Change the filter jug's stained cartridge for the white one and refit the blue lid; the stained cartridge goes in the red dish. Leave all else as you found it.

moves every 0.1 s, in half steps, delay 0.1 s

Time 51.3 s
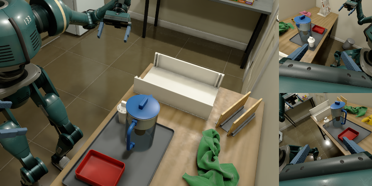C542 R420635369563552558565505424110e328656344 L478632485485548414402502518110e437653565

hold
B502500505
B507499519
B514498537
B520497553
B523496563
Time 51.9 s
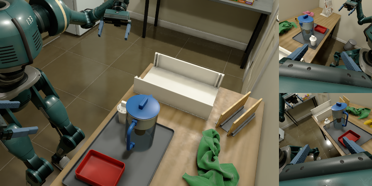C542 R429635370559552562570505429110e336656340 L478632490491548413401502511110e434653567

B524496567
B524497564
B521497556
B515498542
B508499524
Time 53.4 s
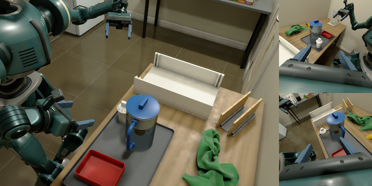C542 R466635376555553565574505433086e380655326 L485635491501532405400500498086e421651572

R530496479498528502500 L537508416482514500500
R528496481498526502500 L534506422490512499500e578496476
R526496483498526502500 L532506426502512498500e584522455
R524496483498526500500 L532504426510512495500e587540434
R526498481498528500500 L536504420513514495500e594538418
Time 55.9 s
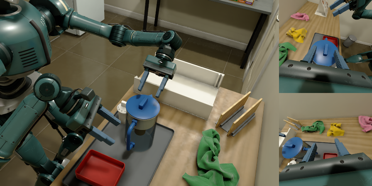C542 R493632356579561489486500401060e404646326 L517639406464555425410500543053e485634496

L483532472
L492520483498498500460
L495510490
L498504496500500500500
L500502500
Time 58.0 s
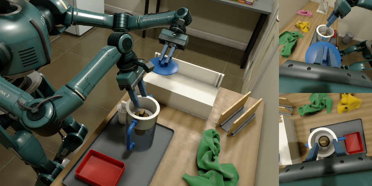C542 R512641400535593485459500409048e447618357 L533631449465555424409500542016e486627515

R502500504502500502500e502492502 L503500506
hold
hold
hold
R505532493500500498494e495500488 Le500502500
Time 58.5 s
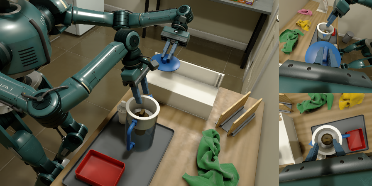C542 R513642403531594485458500409048e449615359 L535631453465555424409500542016e486626515

R511564489e492514485
R509582489e495528488
R504580496
R500558500
R498532502
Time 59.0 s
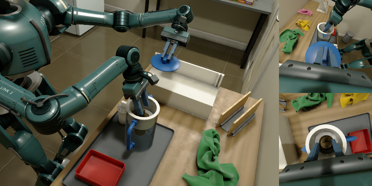C542 R515656402531594485458500409042e447620357 L535631453465555424409500542016e486626515

hold
R500504500
hold
R500502500500500500460
R500502500500500500460
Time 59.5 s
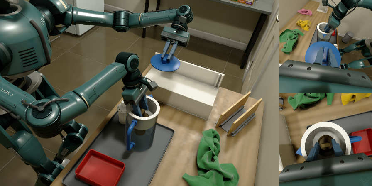C542 R515661402532594485458500409042e447622356 L535631453465555424409500542016e486626515

R500500500500500500460
hold
R500500500
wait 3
R500456500
R500412500
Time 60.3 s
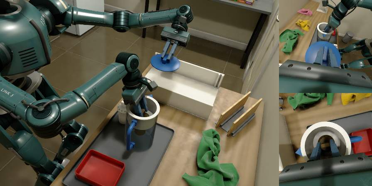C542 R515661402532594485458500409029e447622356 L535631453465555424409500542016e486626515

R498386500
R498390500
R500390500e499426512
R498392498e496410515
R486396483e482410498
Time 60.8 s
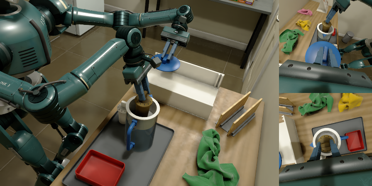C542 R515635402531594486458500409029e448608359 L535631453465555424409500542016e486626515

R472412465e467422477
R453446441e450444445
R440484426e439472422
R433514419e436502414
R435532422e437522418
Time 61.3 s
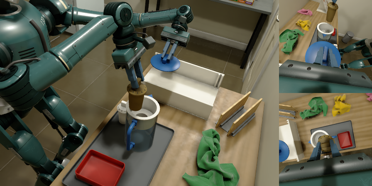C542 R505618391532594485458500409029e438591349 L535631453465555424409500542016e486626515

R440552428e438534424
R447566435
R454580445
R461590452
R468594461
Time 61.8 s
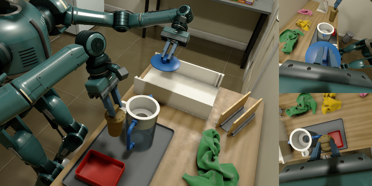C542 R490632373532594486458500409029e422600331 L535631453465555424409500542016e486626515

R470598465
R472598467
R474592467
R482562478
R491530489
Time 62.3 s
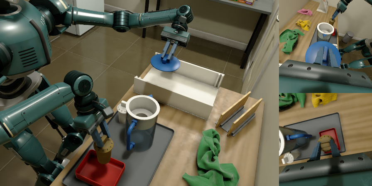C542 R483657364531594486458500409029e410612322 L535631453465555424409500542016e486626515

R498506498
hold
hold
R494534501
R490566501
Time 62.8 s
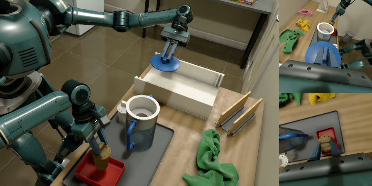C542 R481661363531594486458500409029e408614321 L535631453465555424409500542016e486626515

R492570499
R498546498
R498528500
R500516500500500500516
hold
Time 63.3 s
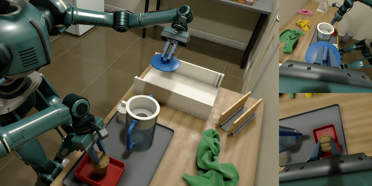C542 R480675363531594486457500410029e407619321 L535631453465555424409500542016e486626515

R500498500
hold
hold
hold
R500458504500500500497
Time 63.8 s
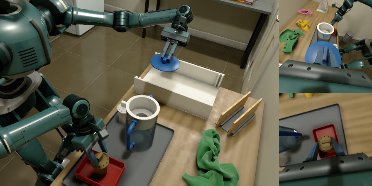C542 R480675363531594486458500409045e407619321 L535631453465555424409500542016e486626515

R504420516
R509420547
R515450579500498500500
R521474598500496500500e579482544
R523486604e584482553
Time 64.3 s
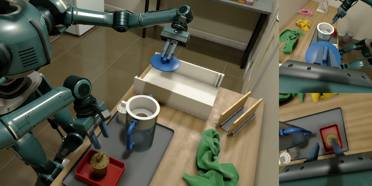C542 R482661371531594486458500409042e414615324 L535631453465555424409500542016e486626515

R521494604500498500500
R519498605500498500500
R519502605500496500500
R521504606
R521504606
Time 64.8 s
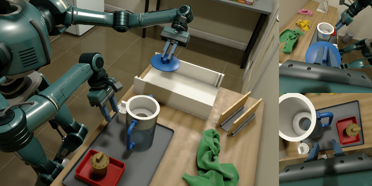C542 R487659398531594486461500408042e435612340 L535631453465555424409500542016e486626515

R519504605500498500500
R519506605
R519506599502498500500
R513504567502498500500
R505502532
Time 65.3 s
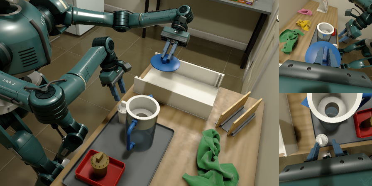C542 R493661425531594486462499408042e450613363 L535631453465555424409500542016e486626515

R501500508
hold
hold
R513524495500500498483
R523548489
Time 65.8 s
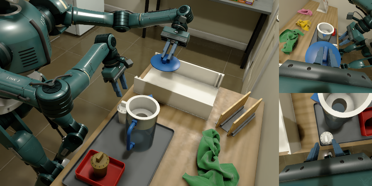C542 R494661430531594487462500407042e452613366 L535631453465555424409500542016e486626515

R519566490
R508562495
R502548500
R500528500
R500512500
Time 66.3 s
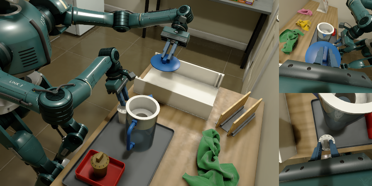C542 R497675428532594487462500407025e452620366 L535631453465555424409500542016e486626515

hold
hold
R500500500500500500475
R500502500
hold
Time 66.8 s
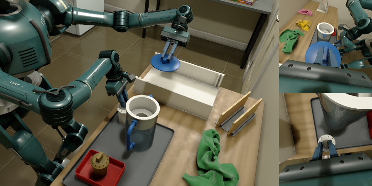C542 R497676428532594487462500407016e452621366 L535631453465555424409500542016e486626515

hold
hold
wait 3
R500454500
R500408500
R500380500e500434502
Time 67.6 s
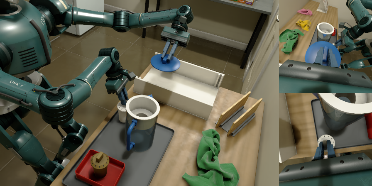C542 R497670428532594487462500407012e452620366 L535631453465555424409500542016e486626515

R498382500e496432500
R500382500
R500382500
R500384500e489428511
R504386496e483420510
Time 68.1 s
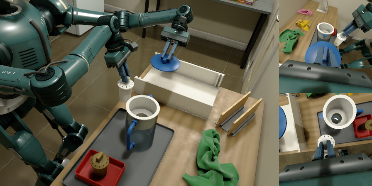C542 R497640428532594487462500407012e451603367 L535631453465555424409500542016e486626515

R514396480e476420503
R528408459500500502500e473432495
R545444433e478466480
R557478413
R564506407
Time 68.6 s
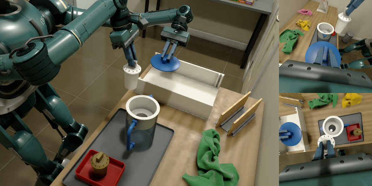C542 R504618418531594487462500407012e445586367 L535631453465555424409500542016e486626515

R561516411
R540516439
R519508472
hold
R500500498
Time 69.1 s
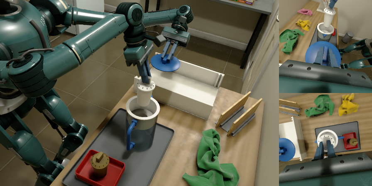C542 R515620402532594487463500407012e444589361 L535631453465555424409500542016e486626515

R500500500
hold
R500506502
R498540500
R498576498
